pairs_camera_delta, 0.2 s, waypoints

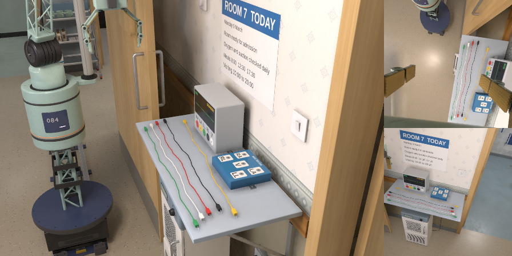R -309 -316 1576, 2 89 46, 94 -16 28, 176. Camera 883, -2 -89 -46

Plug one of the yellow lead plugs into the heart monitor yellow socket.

grip=-40
